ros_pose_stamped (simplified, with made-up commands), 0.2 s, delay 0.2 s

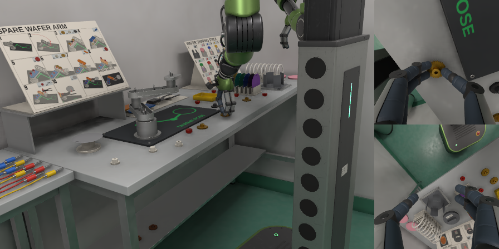R 274 -463 237, 0 -1 -100, 35 94 -1, 72, tips 0 -45 146, 12 44 147, -12 44 147. L 294 38 21, 1 1 -100, 94 -34 0, 19, tips 0 17 145, 12 -18 147, -12 -20 147. Base. Camera -581 1104 403, 69 -66 -30, -71 -70 -6
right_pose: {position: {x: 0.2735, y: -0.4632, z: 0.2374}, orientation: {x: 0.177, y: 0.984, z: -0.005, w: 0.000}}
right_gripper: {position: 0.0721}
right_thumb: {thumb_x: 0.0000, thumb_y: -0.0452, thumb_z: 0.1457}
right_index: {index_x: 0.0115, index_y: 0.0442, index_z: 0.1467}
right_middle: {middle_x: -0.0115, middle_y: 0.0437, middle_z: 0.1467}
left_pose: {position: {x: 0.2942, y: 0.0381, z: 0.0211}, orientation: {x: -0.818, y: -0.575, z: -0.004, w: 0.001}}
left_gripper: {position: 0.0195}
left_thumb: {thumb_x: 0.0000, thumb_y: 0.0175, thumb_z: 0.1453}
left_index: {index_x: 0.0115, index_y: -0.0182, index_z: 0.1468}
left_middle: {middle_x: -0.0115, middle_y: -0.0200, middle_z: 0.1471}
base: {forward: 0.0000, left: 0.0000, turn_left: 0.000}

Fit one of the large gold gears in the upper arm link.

right_pose: {position: {x: 0.2735, y: -0.4632, z: 0.2375}, orientation: {x: 0.177, y: 0.984, z: -0.005, w: 0.000}}
right_gripper: {position: 0.0725}
right_thumb: {thumb_x: 0.0000, thumb_y: -0.0454, thumb_z: 0.1458}
right_index: {index_x: 0.0115, index_y: 0.0446, index_z: 0.1463}
right_middle: {middle_x: -0.0115, middle_y: 0.0443, middle_z: 0.1467}
left_pose: {position: {x: 0.3131, y: 0.0841, z: 0.0977}, orientation: {x: -0.762, y: -0.647, z: -0.003, w: 0.001}}
left_gripper: {position: 0.0046}
left_thumb: {thumb_x: 0.0000, thumb_y: 0.0013, thumb_z: 0.1384}
left_index: {index_x: 0.0115, index_y: -0.0044, index_z: 0.1419}
left_middle: {middle_x: -0.0115, middle_y: -0.0043, middle_z: 0.1419}
base: {forward: 0.0000, left: 0.0001, turn_left: 0.000}
